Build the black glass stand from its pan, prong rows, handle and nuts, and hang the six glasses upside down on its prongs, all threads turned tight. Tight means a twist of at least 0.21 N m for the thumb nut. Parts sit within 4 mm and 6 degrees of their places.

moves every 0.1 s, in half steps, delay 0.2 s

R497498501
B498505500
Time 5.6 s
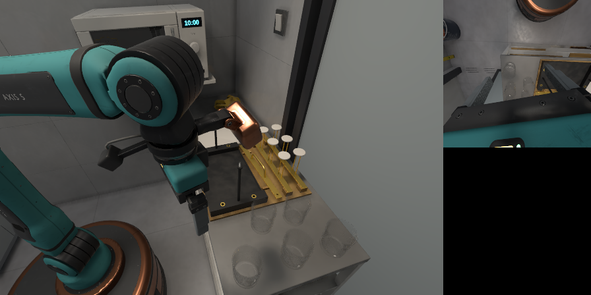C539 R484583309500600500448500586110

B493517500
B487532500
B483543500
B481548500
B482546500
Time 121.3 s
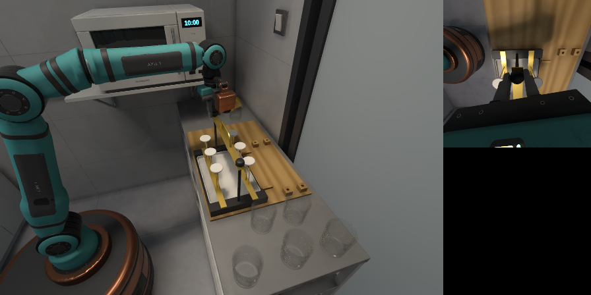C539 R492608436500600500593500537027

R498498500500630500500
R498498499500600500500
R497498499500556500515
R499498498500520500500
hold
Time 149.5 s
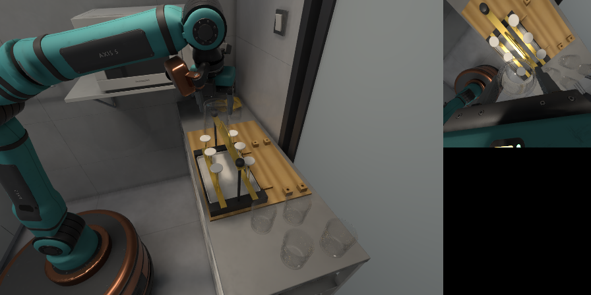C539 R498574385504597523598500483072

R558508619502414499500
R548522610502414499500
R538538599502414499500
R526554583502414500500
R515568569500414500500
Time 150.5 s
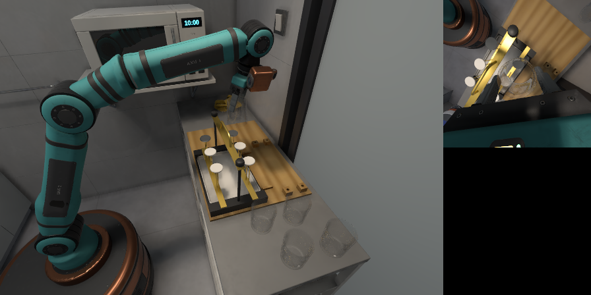C539 R513594423476597509540501592072

R493516499
R494498500500498500500
hold
hold
hold
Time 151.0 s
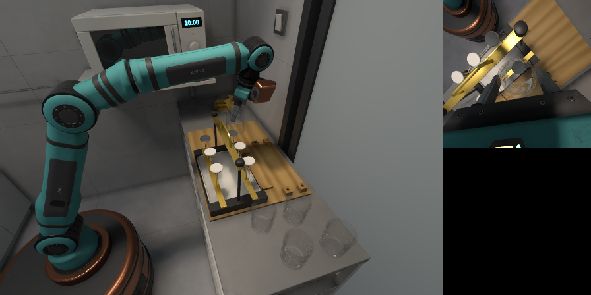C539 R512602424472596507525500597072

hold
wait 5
R497506500
R496520501
R494548500499502499500
R493572501
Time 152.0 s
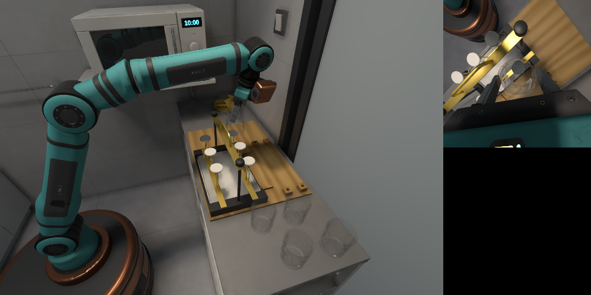C539 R512603424472596507526500597072

R490584502
R489584503
R489570503
R490554502
R493534501
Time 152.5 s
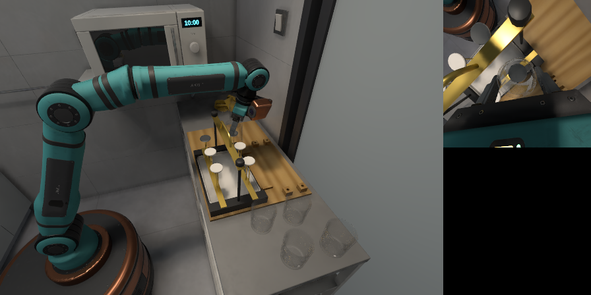C539 R510620424472596507526501596072

R494518500500502500510
R496506501500502500508
hold
hold
hold
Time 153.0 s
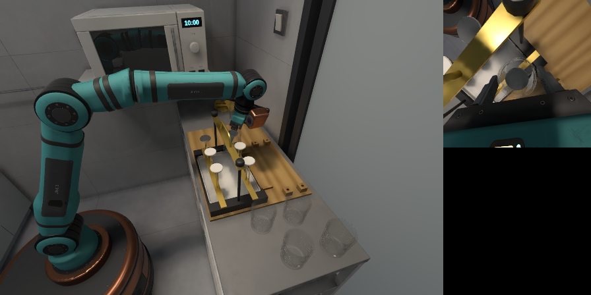C539 R510627424472596507527501596080

hold
R500488500
R504476499
R511452497500500497500
R515426495
R518398495500500497500
R518380492501498496500
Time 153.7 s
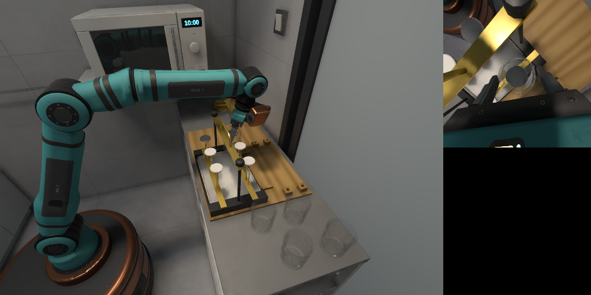C539 R511623424472596507527501596080

R516378482508494494500
R509386468521486492505
R502408444541476485500
R497428424558468477507
R494444409566464469500
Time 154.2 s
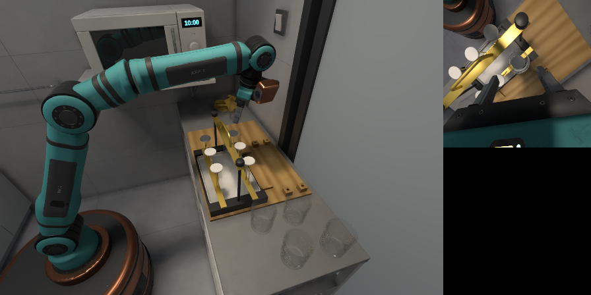C539 R515597420477596513522492597085

R495450404567466461504
R497452405561472452500
R496452403558478446503
R498458402553484438500
R497468401548490432500
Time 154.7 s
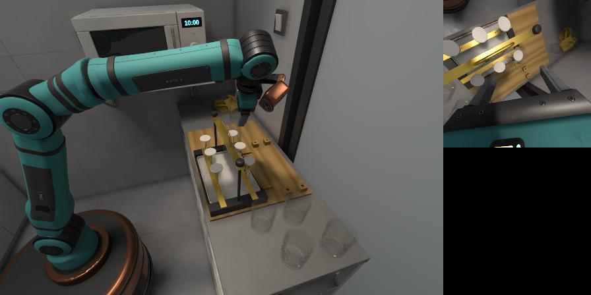C539 R515586402491586551492448585092

R498484402542496427500
R498502402537502424503
R497524402528512423500
R497540401521520421500
R496556400508530424500
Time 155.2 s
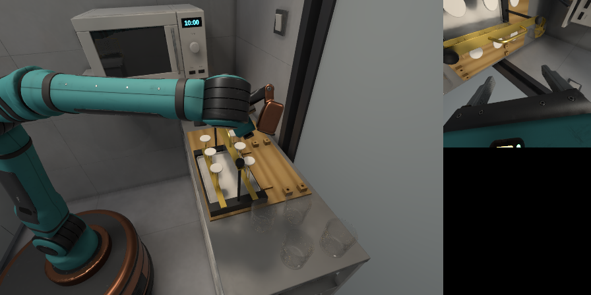C539 R515580379524557579453436561098

R496570398497538427500
R495580396484546433500
R493586395474550439500
R494592401468550452500
R496600413466546465500
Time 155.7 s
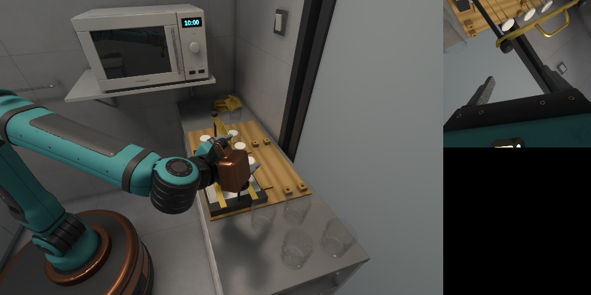C539 R515593356566525571438466571098

R502614439472534480500
R507624467481522489500
R513622490
R513608502496504499500
R508574506
